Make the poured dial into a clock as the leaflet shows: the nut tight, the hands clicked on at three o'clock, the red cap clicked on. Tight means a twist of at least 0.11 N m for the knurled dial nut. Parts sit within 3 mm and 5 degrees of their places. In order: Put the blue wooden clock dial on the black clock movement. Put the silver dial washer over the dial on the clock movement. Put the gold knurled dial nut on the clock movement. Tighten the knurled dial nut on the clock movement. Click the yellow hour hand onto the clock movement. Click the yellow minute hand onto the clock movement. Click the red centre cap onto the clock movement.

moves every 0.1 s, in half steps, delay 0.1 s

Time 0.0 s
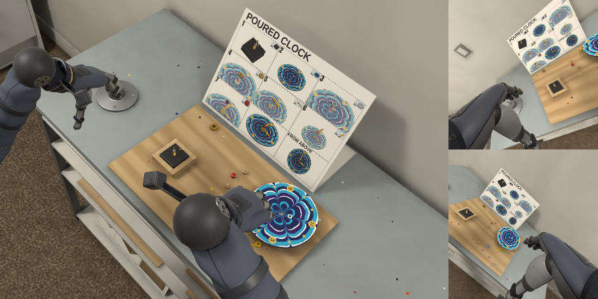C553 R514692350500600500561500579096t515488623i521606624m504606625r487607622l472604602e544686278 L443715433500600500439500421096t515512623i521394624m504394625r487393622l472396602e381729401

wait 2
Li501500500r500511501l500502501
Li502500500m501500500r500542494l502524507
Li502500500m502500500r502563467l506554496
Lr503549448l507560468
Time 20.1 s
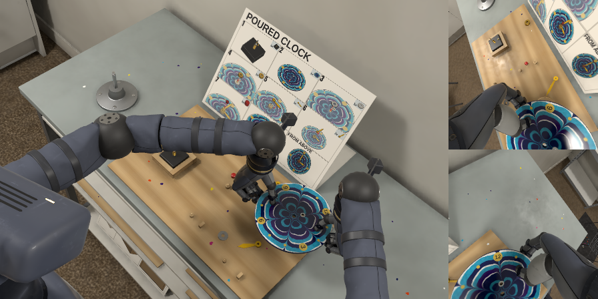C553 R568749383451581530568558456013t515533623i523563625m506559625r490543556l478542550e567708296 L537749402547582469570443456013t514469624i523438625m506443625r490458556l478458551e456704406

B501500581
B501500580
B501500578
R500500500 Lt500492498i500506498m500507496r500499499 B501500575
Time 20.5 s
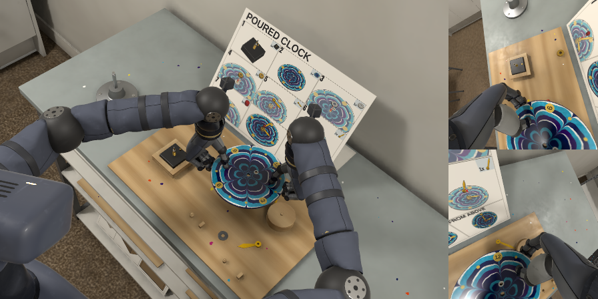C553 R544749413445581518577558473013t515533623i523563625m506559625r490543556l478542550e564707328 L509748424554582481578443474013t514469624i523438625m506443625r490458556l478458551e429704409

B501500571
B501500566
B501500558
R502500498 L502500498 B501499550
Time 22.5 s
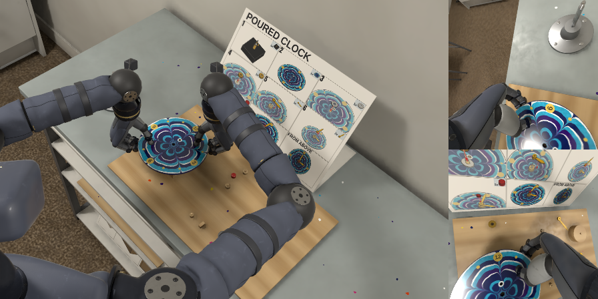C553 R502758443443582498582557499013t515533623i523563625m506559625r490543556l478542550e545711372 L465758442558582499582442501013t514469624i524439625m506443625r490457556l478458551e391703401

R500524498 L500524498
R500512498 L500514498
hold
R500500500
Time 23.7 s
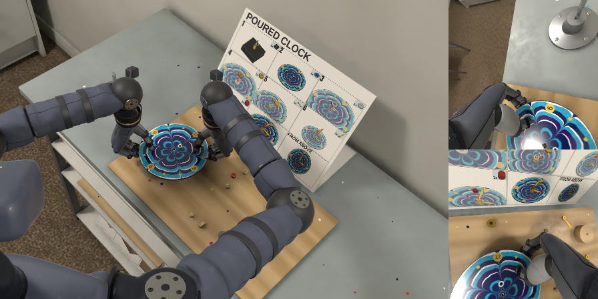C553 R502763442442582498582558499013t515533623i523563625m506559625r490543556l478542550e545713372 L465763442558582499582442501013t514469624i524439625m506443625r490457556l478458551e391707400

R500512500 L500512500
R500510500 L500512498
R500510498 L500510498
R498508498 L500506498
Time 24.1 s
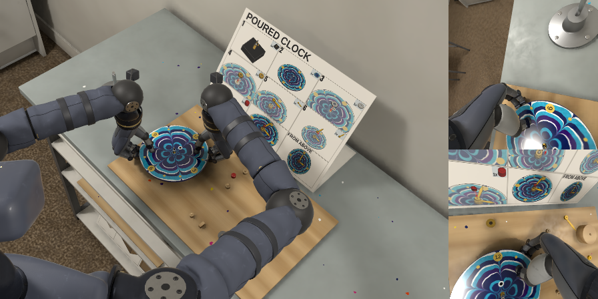C553 R502765442442582498582557499013t515533623i523563625m506559625r490543556l478542550e545714371 L465765442558582499582442501013t514469624i524439625m506443625r490457556l478458551e391708400

R500504500 L500504500
R500502500 L500504500
hold
hold
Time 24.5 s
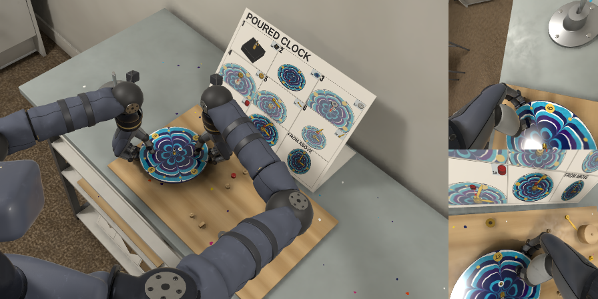C553 R502766442443582498582557499013t515533623i523563625m506559625r490543556l478542550e545715371 L465767442558582499582442501013t514469624i524439625m506443625r490457556l478458551e392709400

R500502500500500500500t500504499i500497499m500496498 Lt501495499i499503499m500504498
Rt500501500i500499500m500499500 Lt500499500i500501500m500501500
R498502500t500499500i500501500m500501500 Lt500501500i500499500m500499500
R498502500t500497500i500503500m500503500 Lt500502500i500497500m500497500
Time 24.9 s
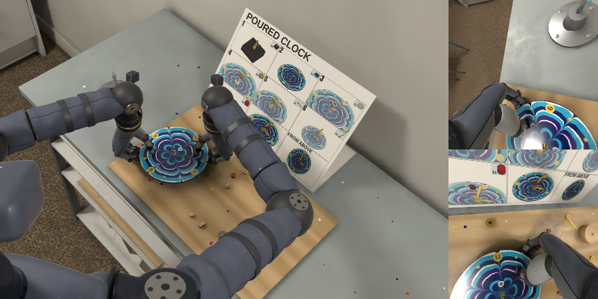C553 R502767442442581498581558499015t515532623i524564625m506560625r490543556l478542550e545715371 L465767442558582499582442501015t514470624i524438625m506443625r490457556l478458551e392709400

Rt500496500i500504500m500504500 Lt500504500i500496500m500496500
Rt500493500i500506500m500509500r500499501l500499501 L500502500500500500500t500507500i500494500m500491500r500501501l500501501
Rt500492501i500504500m500508500r500499504l501497503 Lt500508500i500494500m500490500r500501502
Rt500492501l500499504 L500500500t501507500m500492500r500502506l501502505
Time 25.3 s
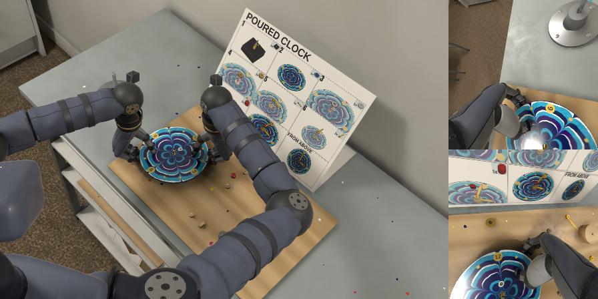C553 R502767442442582498582558499026t515527623i524569625m506567625r490542557l478541551e545715371 L465767442558582499582442501027t514476624i524433625m506436625r490458556l478459551e392709400

Rt500498501i500501500r500499507l500499503 Lt501502500r500501504l501501504
Rl501500505 Lt500498500
Rr500499505l501499504 Lr500500502l500500502
Rr500500502l501500504
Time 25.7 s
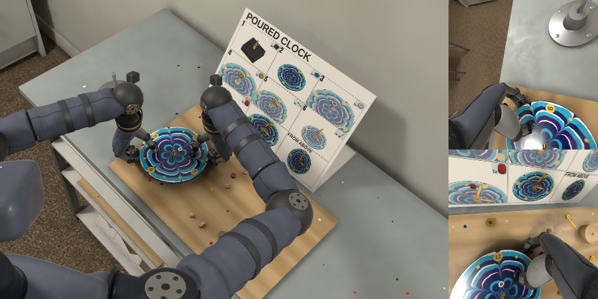C553 R502767442443582498582557499033t515523625i524570625m506570625r490541564l479539557e545715371 L465767442557582499582443501034t515478624i524430625m506430625r490459561l478460555e392709400

R502500500r500500501l500500502 L498500500r500500502l500500502
R506500499 L494500499r500500502
R510500501 L490500499r500500502l501500502
R514500500 L484500500r500500502
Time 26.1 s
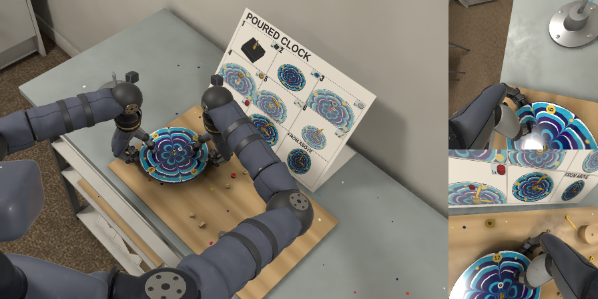C553 R503767442443582498582557499032t515523625i524570625m506570625r490540566l479539559e545715371 L464767442557582499582443501032t515477624i524430625m506430625r490459564l478460558e391709400

R520500499 L480500501r500500502
R524500499 L478500499l500500501
R522490499 L480490499
R516470500 L484470500
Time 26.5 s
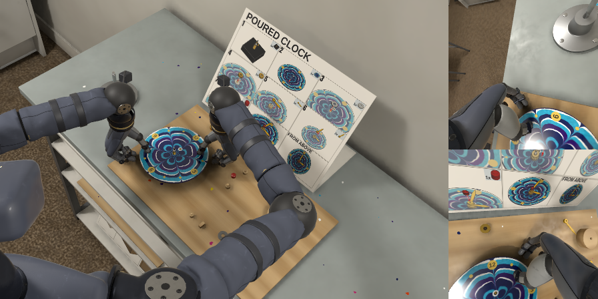C553 R507767442442582498582558499032t515523625i524570625m506570625r490540566l479539559e547715370 L460767442558582499582442501032t515477624i524430625m506430625r490459566l479461559e387709401

R510452501502498498500 L480450503e479472507
R506446499503494494500 L463436507500504500500e461462507
R500448500502490488500 L439432514500508500500
R494458501504484481500 L420436523500512500500
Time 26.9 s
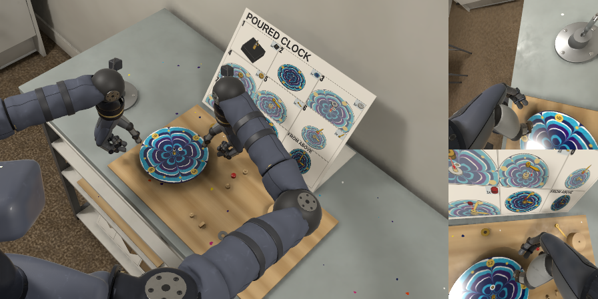C553 R509757442445584498584555502032t515523625i524570625m506570625r490540566l479539559e548711369 L454756443557582498582443499032t515477624i524430625m506430625r490459566l478461560e381704402

R490470501507482477500 L413442526502512500500
R490476501507482479500 L416448523502512500500
R492480499504484483500 L430454519500512500500
R496484499504490487500 L450466515500508500500
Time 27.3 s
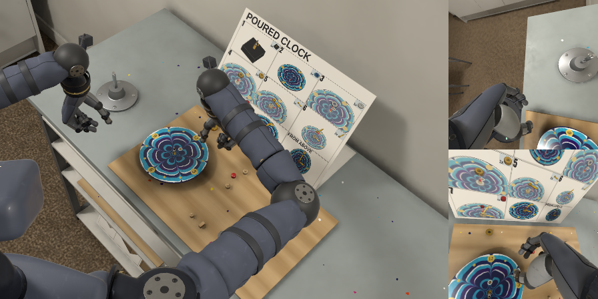C553 R508751442459591495590541515032t515523625i524570625m506570625r490540566l479539559e547707372 L436744448557582494581442491032t515477624i524430625m506430625r490459566l478461560e366698402

R498492498503494492500 L469480510500504500500
R500496500 L486492504
hold
hold
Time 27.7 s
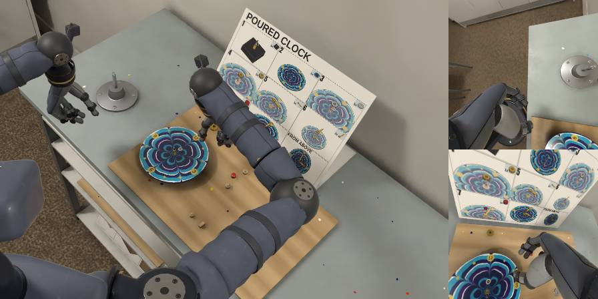C553 R508749442464593495591536520032t515523625i524570625m506570625r490540566l479539559e546706373 L430740450557582492581442489032t515477624i524430625m506430625r490459566l478461560e361696401

hold
Rt500498500i500504501m500498499
Rt500488502i498514503m499486490
Rt500476501i496525501m499476473
Rt500471498i495528497m500480462
Rt500477497i494520496m501489466
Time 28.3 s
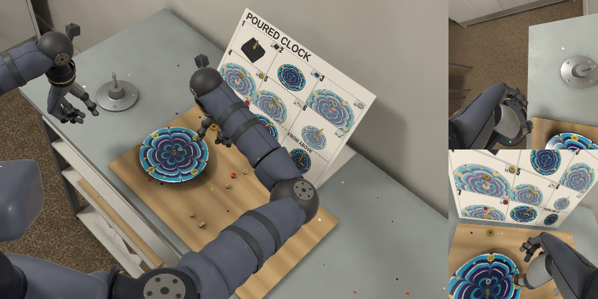C553 R508749442464593495591537520044t515511626i522586628m505554612r490540566l479539559e546706373 L430740450557582492581442489032t515477624i524430625m506430625r490459566l478461560e361696401

Ri495510497m501497479
hold
Rm500500495
Rm500500498
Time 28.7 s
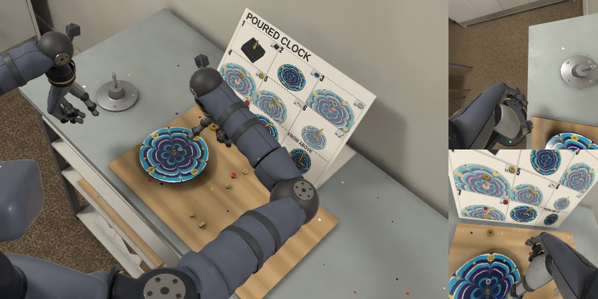C553 R508749442464593495591537519071t515488623i515604624m506543576r490540566l479539559e546706373 L430740450557582492581442489032t515477624i524430625m506430625r490459566l478461560e361696401

hold
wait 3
R500500498500498498500t500502501i500499500
R501502490502490498500t500514501i500491501e509492493
R501506478501478496500t501516501i500488501
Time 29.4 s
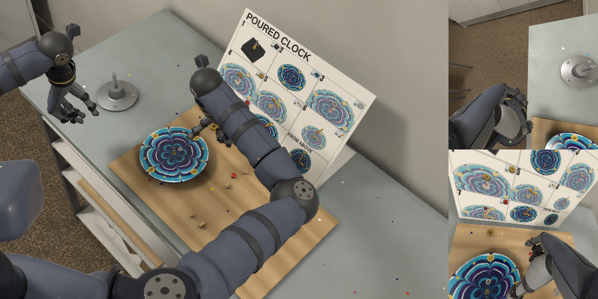C553 R508749442464593495591536520070t515488623i515602625m506543574r490540566l479539559e546706373 L430740450557582492581442489032t515477624i524430625m506430625r490459566l478461560e361696401

R505510461503464494500t501511500i500493499
R507516447505450489500t500507496i500497498
R509518432506438487500t501510489i500493488
R510522422508428487500t501511483i501489482
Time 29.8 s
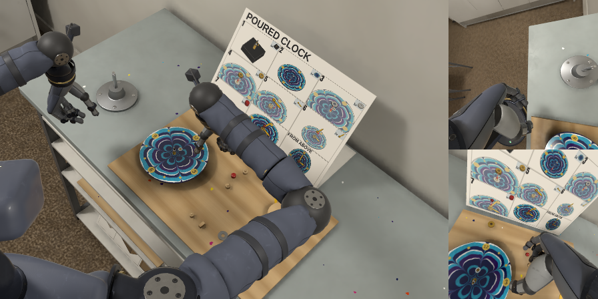C553 R509752434471595489585531543047t515505624i515590626m506543574r490540566l479539559e552705366 L430740450557582492581442489032t515477624i524430625m506430625r490459566l478461560e361696401

R511524416510422487500t500509486i501490484
R511522414513422488500t500510493i501491493
R509522414513422492500t500504499i500501500
R511524412515422494500t500503499i500497499m500500498r500500499l500500499
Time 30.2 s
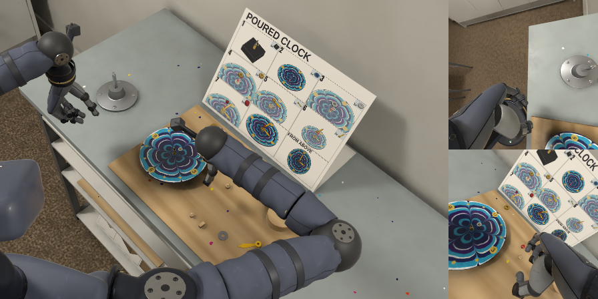C553 R512757417489598485550518584026t516519607i516576608m506543574r490540566l479539559e564705347 L430740450557582492581442489032t515477624i524430625m506430625r490459566l478461560e361696401

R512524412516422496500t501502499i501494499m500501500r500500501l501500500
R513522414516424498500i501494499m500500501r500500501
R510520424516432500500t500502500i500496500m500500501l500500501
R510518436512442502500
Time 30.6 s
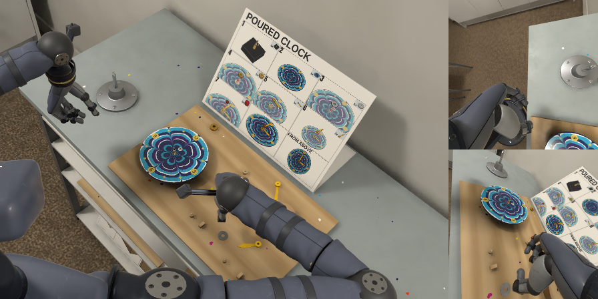C553 R515762398500600494496506600020t517523606i517570607m506544574r490540566l479539559e571697319 L430740450557582492581442489032t515477624i524430625m506430625r490459566l478461560e361696401

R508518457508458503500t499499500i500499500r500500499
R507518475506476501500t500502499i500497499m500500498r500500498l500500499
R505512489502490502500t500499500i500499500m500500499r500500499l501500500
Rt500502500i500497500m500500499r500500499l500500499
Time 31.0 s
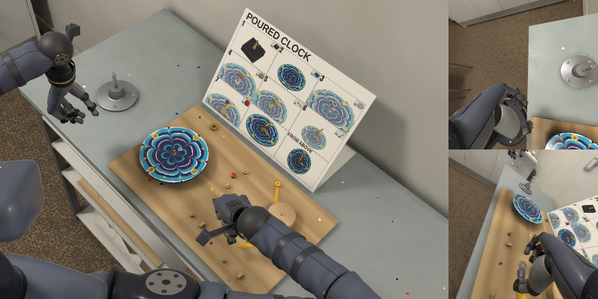C553 R516765388500600501464499593018t516523606i517568607m506544574r490540566l479539560e571689305 L430740450557582492581442489032t515477624i524430625m506430625r490459566l478461560e361696401

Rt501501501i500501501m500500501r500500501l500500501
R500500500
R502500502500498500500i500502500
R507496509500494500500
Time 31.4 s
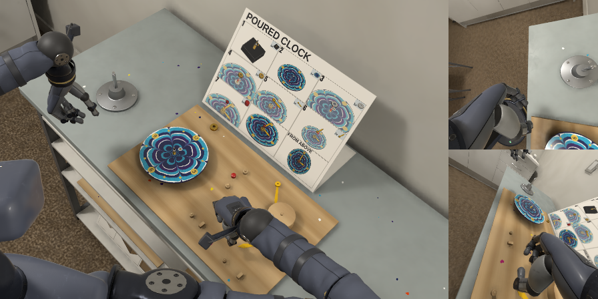C553 R516766388499600501463498593016t517525607i517568608m506543574r490540566l479539560e571689305 L430740450557582492581442489032t515477624i524430625m506430625r490459566l478461560e361696401

R517492524500488498500l500500499
R534494544500476498500
R546498560500468500500
R542502555500470502500
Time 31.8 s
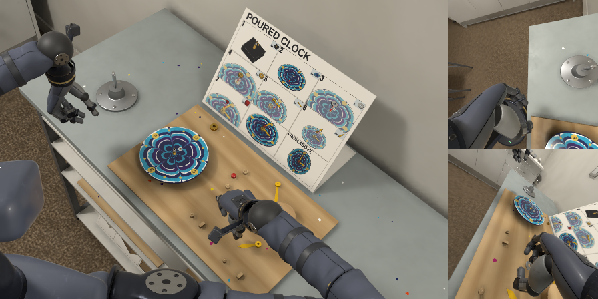C553 R521765393500600501453499588016t517525607i517569608m506543574r490540566l478539559e571690307 L430740450557582492581442489032t515477624i524430625m506430625r490459566l478461560e361696401

R527506539500478500500
R513506519
hold
hold
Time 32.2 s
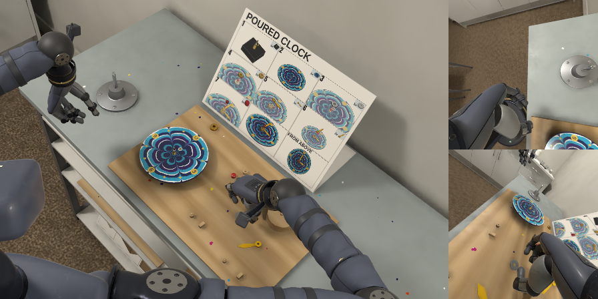C553 R527766402499600501440499580016t517525607i517569608m506543574r490540566l478539559e571694313 L430740450557582492581442489032t515477624i524430625m506430625r490459566l478461560e361696401

hold
R500512498
R501524496
R501530496
